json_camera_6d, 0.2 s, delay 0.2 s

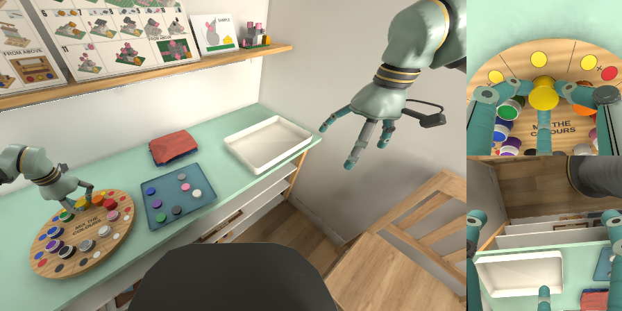R 301 -30 416, 0 72 69, -100 1 -1, 142, tips 0 -82 147, 71 41 147, -71 41 147. L -571 180 610, 0 71 70, 54 -59 60, 28, tips 0 21 144, 19 -12 144, -19 -11 144. Base. Camera 1380, 0 -72 -69
{"right": {"position": [0.301, -0.030, 0.416], "rotation": [0.011, 0.690, -0.723, -1.000, 0.007, -0.009], "gripper": 0.142, "thumb": [0.000, -0.082, 0.147], "index": [0.071, 0.041, 0.147], "middle": [-0.071, 0.041, 0.147]}, "left": {"position": [-0.571, 0.180, 0.610], "rotation": [-0.841, -0.380, 0.384, 0.540, -0.589, 0.601], "gripper": 0.028, "thumb": [0.000, 0.021, 0.144], "index": [0.019, -0.012, 0.144], "middle": [-0.019, -0.011, 0.144]}, "base": [0.000, 0.000, 0.000]}

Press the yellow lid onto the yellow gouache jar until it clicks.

{"right": {"position": [0.298, -0.031, 0.416], "rotation": [0.011, 0.690, -0.724, -1.000, 0.008, -0.008], "gripper": 0.142, "thumb": [0.000, -0.082, 0.147], "index": [0.071, 0.041, 0.147], "middle": [-0.071, 0.041, 0.147]}, "left": {"position": [-0.572, 0.180, 0.609], "rotation": [-0.840, -0.375, 0.393, 0.543, -0.582, 0.606], "gripper": 0.025, "thumb": [0.000, 0.023, 0.144], "index": [0.019, -0.012, 0.145], "middle": [-0.020, -0.012, 0.144]}, "base": [0.000, 0.000, 0.000]}
